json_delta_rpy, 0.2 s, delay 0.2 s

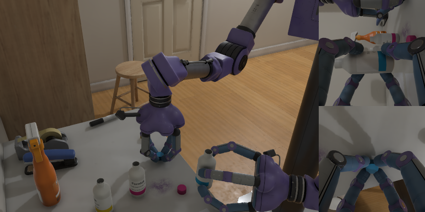R 705 -313 24, 2 0 -100, -100 8 -2, 18, tips 0 -19 177, 19 -1 177, -1 19 177, -18 0 177. L 766 -126 104, 34 -94 -3, -67 -22 -70, 54, tips 0 37 178, 36 2 177, -2 -37 178, -38 -1 177. Camera 1252 100 623, -68 -51 -53, -60 80 -1

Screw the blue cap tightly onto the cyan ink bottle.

{"right": {"position": {"x": 7.1, "y": 31.1, "z": 37.7}, "rotation": {"roll": -1.0, "pitch": -2.6, "yaw": 9.2}, "grip": 0.02}, "left": {"grip": 0.20}}
